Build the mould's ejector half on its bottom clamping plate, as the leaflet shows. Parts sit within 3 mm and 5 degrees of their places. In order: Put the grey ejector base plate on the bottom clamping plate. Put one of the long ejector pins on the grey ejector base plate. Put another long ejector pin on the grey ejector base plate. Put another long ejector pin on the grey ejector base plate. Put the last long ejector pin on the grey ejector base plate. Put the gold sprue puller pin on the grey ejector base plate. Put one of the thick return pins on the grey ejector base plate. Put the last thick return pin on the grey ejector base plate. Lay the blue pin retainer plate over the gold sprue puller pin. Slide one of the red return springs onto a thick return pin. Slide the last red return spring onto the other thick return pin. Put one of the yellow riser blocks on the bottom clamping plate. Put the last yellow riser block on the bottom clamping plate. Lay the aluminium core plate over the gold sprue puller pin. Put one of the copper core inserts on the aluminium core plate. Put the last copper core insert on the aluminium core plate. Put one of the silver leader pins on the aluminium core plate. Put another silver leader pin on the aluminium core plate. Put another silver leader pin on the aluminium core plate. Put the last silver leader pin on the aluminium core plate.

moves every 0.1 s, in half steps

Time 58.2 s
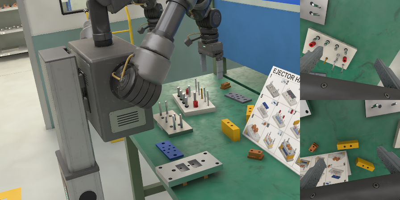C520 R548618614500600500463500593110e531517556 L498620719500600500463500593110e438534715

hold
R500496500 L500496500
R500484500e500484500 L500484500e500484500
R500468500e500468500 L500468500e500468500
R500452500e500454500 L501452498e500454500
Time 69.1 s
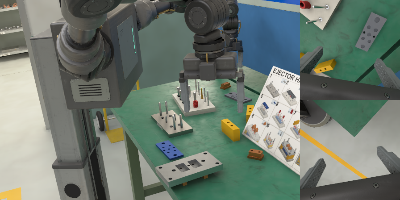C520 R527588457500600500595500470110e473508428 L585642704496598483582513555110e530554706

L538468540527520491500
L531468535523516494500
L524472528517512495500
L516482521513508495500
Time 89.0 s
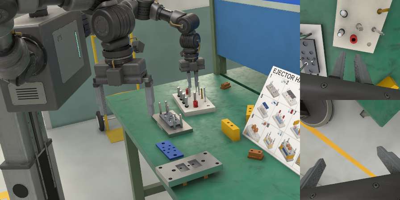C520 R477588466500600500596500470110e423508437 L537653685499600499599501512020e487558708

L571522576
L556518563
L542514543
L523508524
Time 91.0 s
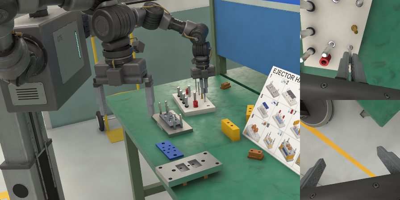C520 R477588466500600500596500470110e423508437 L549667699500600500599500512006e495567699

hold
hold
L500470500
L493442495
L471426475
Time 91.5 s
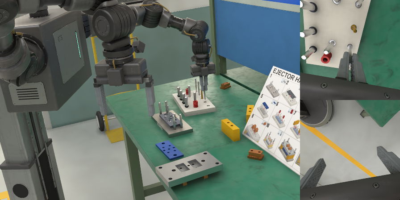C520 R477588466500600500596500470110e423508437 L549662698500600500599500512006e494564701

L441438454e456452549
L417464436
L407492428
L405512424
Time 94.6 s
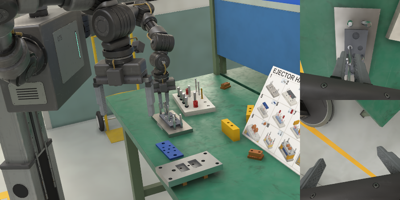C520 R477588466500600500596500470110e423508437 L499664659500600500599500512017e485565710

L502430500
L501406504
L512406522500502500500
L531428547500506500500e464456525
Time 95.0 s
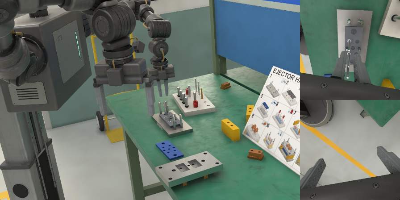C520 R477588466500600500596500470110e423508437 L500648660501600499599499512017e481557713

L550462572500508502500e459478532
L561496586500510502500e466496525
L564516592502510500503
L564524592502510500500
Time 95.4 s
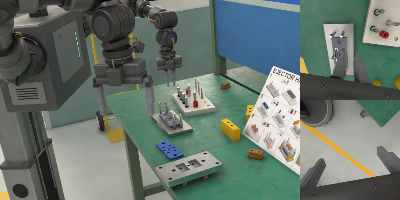C520 R477588466500600500596500470110e423508437 L511645676500600499600500505017e474555719

L564522592502510500500
L564524592500510500500
L564524592500512498500
L566524592502512498500
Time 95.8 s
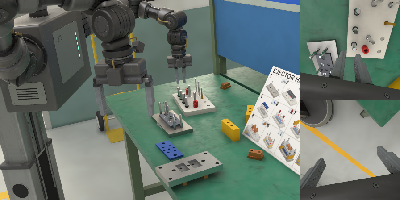C520 R477588466500600500596500470110e423508437 L523649693499600499600501498020e474557719

L566524592502510498500
L566524592502510500500e541502470
L564524592502510500500
L565522590502512498500
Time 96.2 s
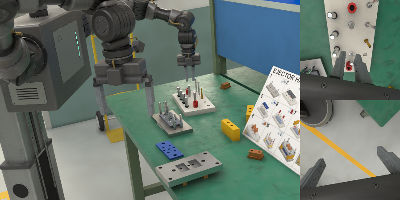C520 R477587466500600500596500470110e423508437 L536654711499600499600501491020e481558714

L555520579502510498500
L544516563502508500500
L530512539
L515506517
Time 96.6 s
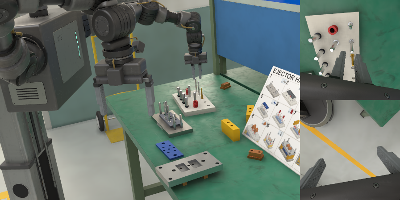C520 R477588466500600500596500470110e423508437 L545657724499600499599500486020e491563704

hold
hold
hold
L498522500
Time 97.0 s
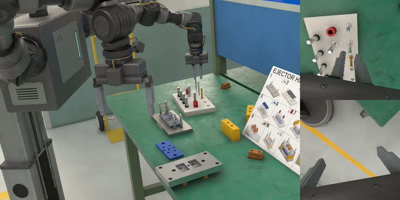C520 R477588466500600500596500470110e423508437 L545657724500600500599500486020e492564703

L498544500
L498556500
L500548500
L500530498
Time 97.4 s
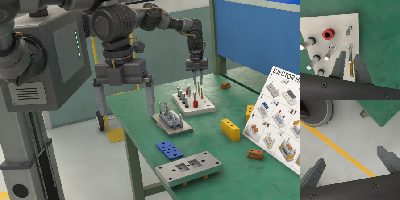C520 R477588466500600500596500470110e423508437 L545666724499600500599501486020e493570701

hold
L500500500
L500498500500500500480
L500500500
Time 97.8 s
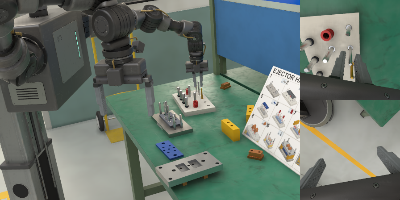C520 R477588466500600500596500470110e423508437 L545667724500600500599500486019e493571701

hold
hold
hold
hold
L500470500
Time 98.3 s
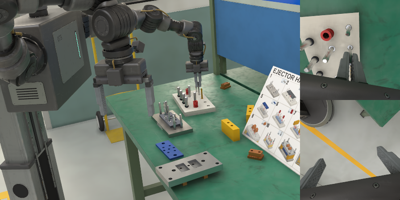C520 R477588466500600500596500470110e423508437 L545667724500600500599500486006e493571701

L497440494500502500500
L487418472500506498500
L471420442500512500500
L458438414500518500500
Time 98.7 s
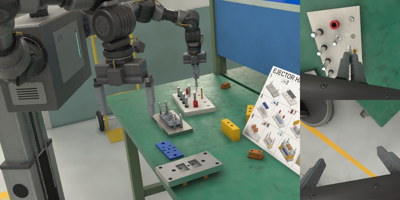C520 R477588466500600500596500470110e423508437 L542653717500600500598500481006e487560709

L451462397500520500500
L447484390498522500500
L449494387498522502500
L447504388498522502500
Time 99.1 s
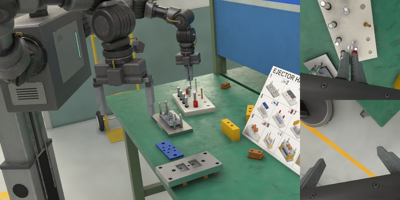C520 R477588466500600500596500470110e423508437 L532649696500600500594500467006e479557715

L447510388498522502500e505498495
L447516388498522500500e513500492
L447518388498522500500e524504477
L447518388500522500500e533508471
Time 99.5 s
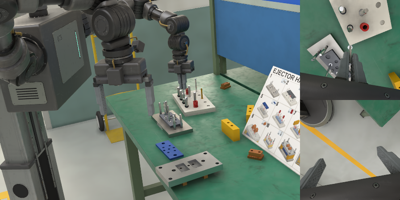C520 R477588466500600500596500470110e423508437 L521652675501600500588499453006e481557713

L445520390500522502500e542506464
L447520390498522502500
L451526397498520502500
L463536421498516500500
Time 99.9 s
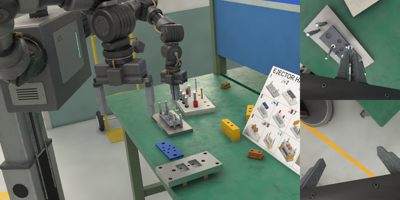C520 R477588466500600500596500470110e423508437 L512657654500600500581500441006e490559705

L477544451500510500500
L488534480500506500500
hold
hold
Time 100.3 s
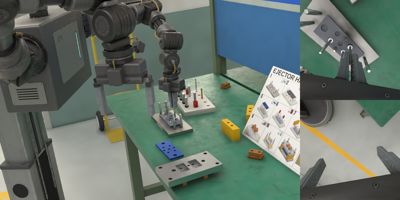C520 R477588466500600500596500470110e423508437 L509662650500600500578500438006e494563700

hold
hold
L500506500
L500512500
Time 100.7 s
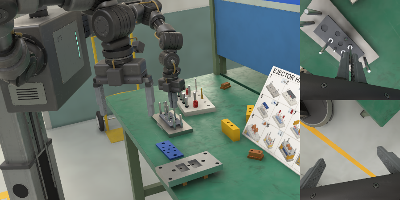C520 R477588466500600500596500470110e423508437 L509663650500600500579500438006e494563701

L500516500
L500512500
L500508500
hold
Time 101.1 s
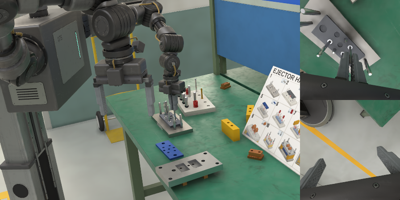C520 R477588466500600500596500470110e423508437 L509665650500600500578500438006e494565700

hold
hold
L500500500500500500511
hold
hold
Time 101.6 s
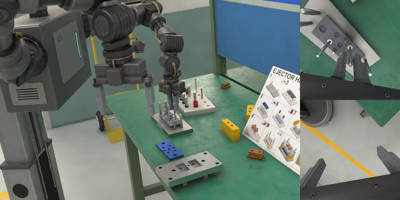C520 R477588466500600500596500470110e423508437 L509665650500600500578500438017e494565700

hold
L500484500
L500458500
L500426500
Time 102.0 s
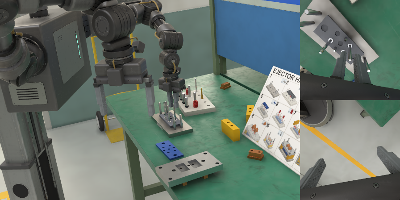C520 R477588466500600500596500470110e423508437 L509660650500600500578500438017e494563701

L501404504e487438517
L508404523
L520426555
L532462586
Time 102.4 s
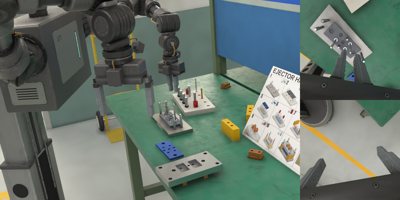C520 R477588466500600500596500470110e423508437 L512643656500600500578500438017e489553706

L540494605
L540516608
L540522608
L540522607e468506526
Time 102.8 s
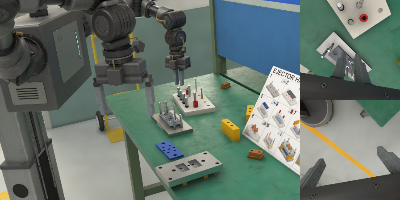C520 R477587466500600500596500470110e423508437 L520646677500600500578500438017e480554715

L540520605
L540518607500500500503
L540520608
L542520608
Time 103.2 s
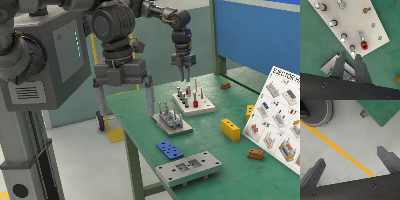C520 R477588466500600500596500470110e423508436 L528650698499600499578500438020e476556717

L542522606502500498500
L542520604
L542520606
L542520604
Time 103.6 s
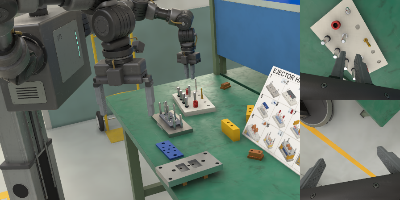C520 R477588466500600500596500470110e423508436 L536654719500600499579500438020e479559715

L541520602
L537520593
L530516574502498500500
L520510545502500500500
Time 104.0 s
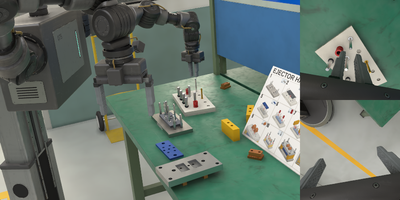C520 R477588466500600500596500470110e423508436 L542657736500600499579500439020e491566704

L512502520
L505500505
hold
hold
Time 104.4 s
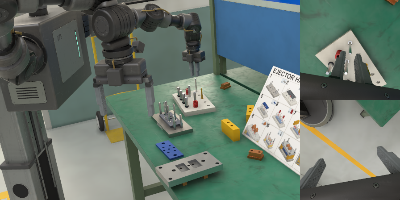C520 R477588466500600500596500470110e423508436 L543657737500600500579500438020e494570699

L500522500
L500544500
L500554500
L500550500
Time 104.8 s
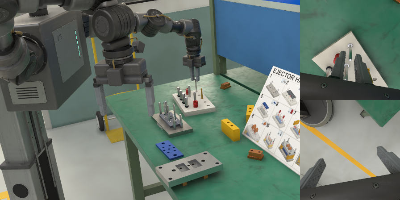C520 R477588466500600500596500470110e423508436 L543665737500600500579500438020e495575697

L500530500
L500512500
hold
L500500498500500500480
